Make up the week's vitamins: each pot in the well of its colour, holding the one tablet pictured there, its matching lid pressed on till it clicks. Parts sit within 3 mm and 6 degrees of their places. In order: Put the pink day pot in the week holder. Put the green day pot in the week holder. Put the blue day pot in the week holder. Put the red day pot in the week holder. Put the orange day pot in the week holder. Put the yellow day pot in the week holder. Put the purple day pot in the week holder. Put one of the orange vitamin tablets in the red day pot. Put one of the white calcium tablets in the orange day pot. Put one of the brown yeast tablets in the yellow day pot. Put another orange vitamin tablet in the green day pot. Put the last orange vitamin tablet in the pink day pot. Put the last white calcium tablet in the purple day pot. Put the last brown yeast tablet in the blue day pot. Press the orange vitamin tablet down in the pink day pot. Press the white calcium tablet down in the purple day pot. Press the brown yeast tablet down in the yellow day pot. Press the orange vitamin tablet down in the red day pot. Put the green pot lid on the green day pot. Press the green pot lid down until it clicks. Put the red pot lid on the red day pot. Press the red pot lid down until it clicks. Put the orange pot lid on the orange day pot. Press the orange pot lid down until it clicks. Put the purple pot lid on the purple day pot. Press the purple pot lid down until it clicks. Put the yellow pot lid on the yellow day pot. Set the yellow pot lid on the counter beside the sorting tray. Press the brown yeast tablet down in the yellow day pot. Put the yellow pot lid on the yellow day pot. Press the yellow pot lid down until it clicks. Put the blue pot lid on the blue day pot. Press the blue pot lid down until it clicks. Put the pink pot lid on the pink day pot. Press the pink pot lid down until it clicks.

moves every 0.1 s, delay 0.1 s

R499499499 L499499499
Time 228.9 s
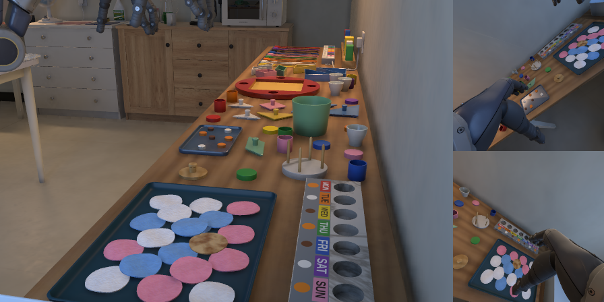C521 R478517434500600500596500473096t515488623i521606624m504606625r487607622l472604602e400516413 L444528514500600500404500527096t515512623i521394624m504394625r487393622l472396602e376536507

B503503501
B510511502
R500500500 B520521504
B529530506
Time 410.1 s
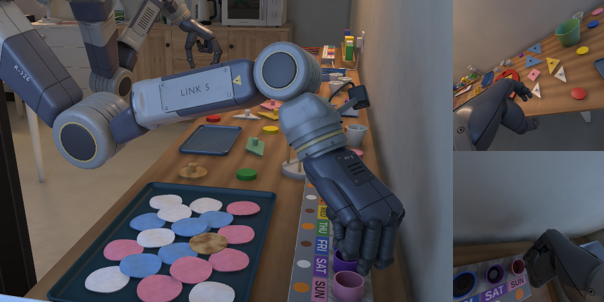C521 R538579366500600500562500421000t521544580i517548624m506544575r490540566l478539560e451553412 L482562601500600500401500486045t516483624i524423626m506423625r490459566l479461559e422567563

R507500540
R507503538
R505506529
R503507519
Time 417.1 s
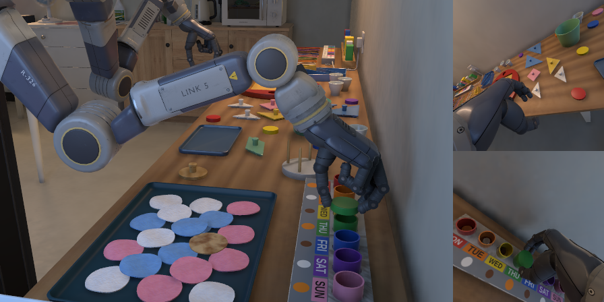C521 R544580406500600500598500479035t515521624i524571626m506571625r490542556l478542551e447558421 L482562601500600500401500486045t516483624i524423626m506423625r490459566l479461559e422567563

hold
hold
R503502498502500507500
R507505497504500514500
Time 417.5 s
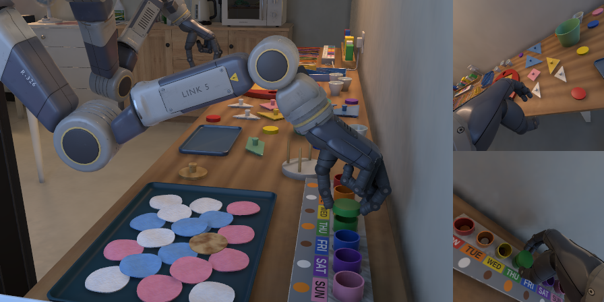C521 R544581406498600501598502479035t515521624i524571626m506571625r490543555l478542551e447558421 L482562601500600500401500486045t516483624i524423626m506423625r490459566l479461559e422567563

R505506498503500510500
R500506499
R494503500
R490501501499500497500
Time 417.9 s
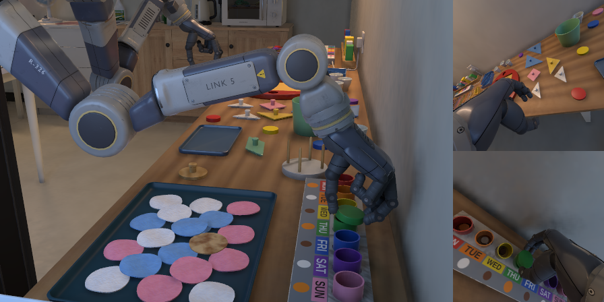C521 R545583405486599504597514479035t515521624i524571626m506571625r490543555l478542551e454551419 L482562601500600500401500486045t516483624i524423626m506423625r490459566l479461559e422567563

R492501501498500493500
R496502500498500490500
R499502500499500492500
R500502500499500496500t500510498i499495499m500495498
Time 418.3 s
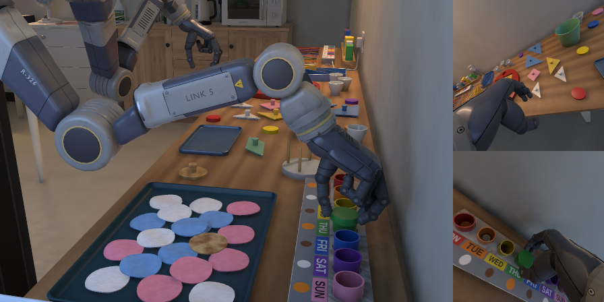C521 R544584406497600502598503479035t515521624i524571626m506571625r490543555l478542551e448558420 L482562601500600500401500486045t516483624i524423626m506423625r490459566l479461559e422567563

R500500499t500503500i500498500m500498500
R500498499500500499500t500499500i500501500m500501500
R500497499t500498500i500502500m500502500
R499496499t500497500i500504500m500503500
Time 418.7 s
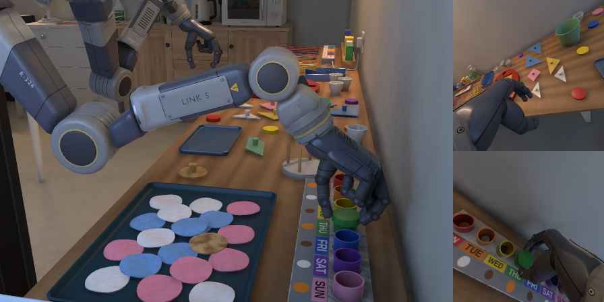C521 R544584406500600501598500479038t515519625i524572626m506572625r490543555l478542551e446559421 L482562601500600500401500486045t516483624i524423626m506423625r490459566l479461559e422567563

R497492499t500496500i500504500m500504500
R495490500i500505500m500505500r500498504l500498504
R485493503l500499503
R477498505499500500500r500498507l501498505
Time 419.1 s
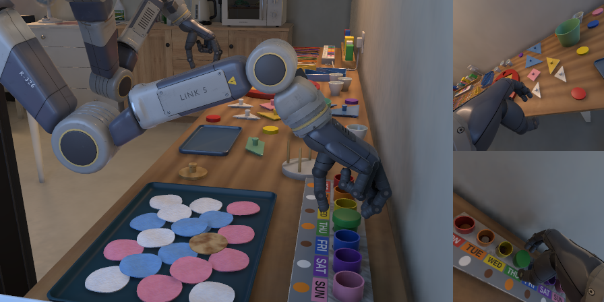C521 R543581406500600501598500479047t515515625i524577626m506577625r490542558l478541553e446559421 L482562601500600500401500486045t516483624i524423626m506423625r490459566l479461559e422567563

R482502503r500500504l501499503
R491504501r500500502
R497507500r500500502l500500502
R499508499t500501500
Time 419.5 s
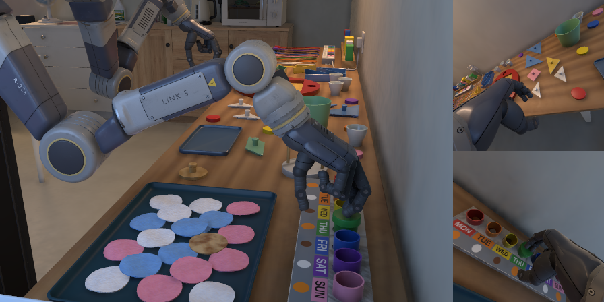C521 R537582408500600500598500479048t515515625i524578626m506578625r490541563l479539556e441563422 L482562601500600500401500486045t516483624i524423626m506423625r490459566l479461559e422567563

R498511499r500500502l500500502
R498514499i500501500m500502501r500500502l500500502
R498517499
R497520499i500502500l501500501
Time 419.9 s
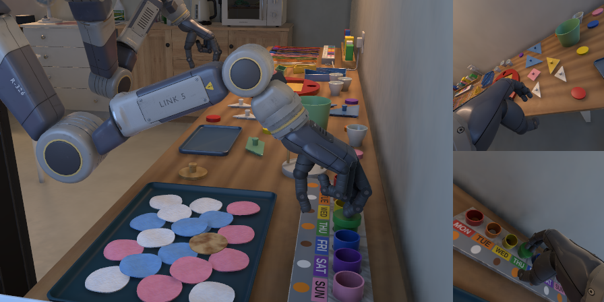C521 R537582408503600500598497479046t515515625i524577625m506577625r490541565l478539559e440564422 L482562601500600500401500486045t516483624i524423626m506423625r490459566l479461559e422567563

R497520499m500504501
Rm500505502
Ri500504501
Rm501506502
R497516499m501506503 L502499497t499503500i500497500m500497500
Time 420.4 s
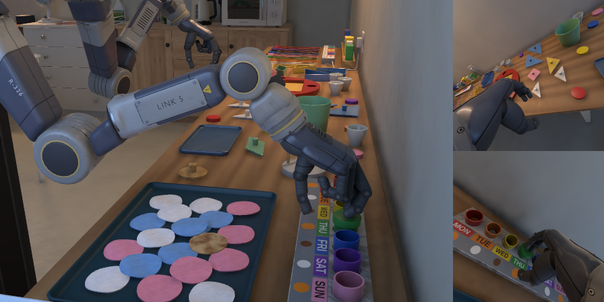C521 R537583408505600499598495479045t515516625i523576624m506576624r490541566l479539560e439564422 L481562601500600500401500486045t516483624i524423626m506423625r490459566l479461559e422567563

R497506499i500505502m501507503 L503500491
R497494499m501507503 L505503483
R495486499 L508511474t500501500
R489480499i500499500m500502501 L509519468
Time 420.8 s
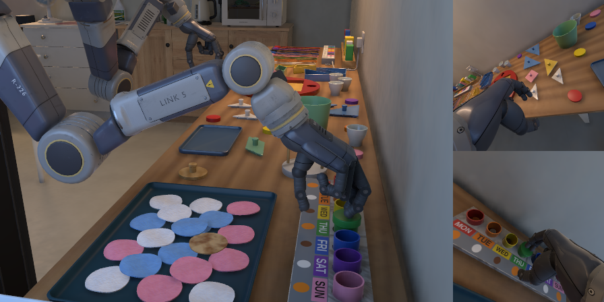C521 R536582408501600500598499479050t515516625i524581626m507581626r490541566l479539560e440564422 L483563598500600500401500486050t515486624i524421626m506421625r490459566l479461559e422569561

R471482498i500497499m499497499 L507524465e501514458
R456488497m499496498 L507527464
R450496496 L508528465
R451501496 L508527469
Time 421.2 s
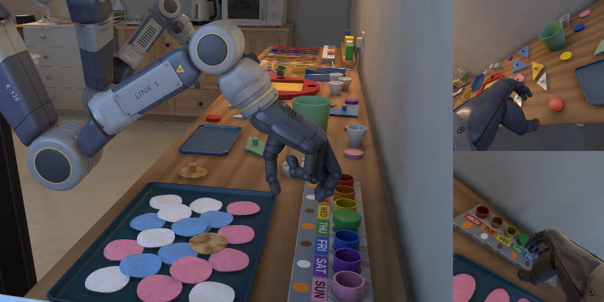C521 R522575407501600500598499479048t515516625i523578625m506579625r490541566l479539560e436566422 L488575581500600500401500486050t515486624i524420626m506420625r490459566l479461559e421575543

R461504497m500499500 L505522477
R473506498 L503517485
R485505499 L501509493
L500503498
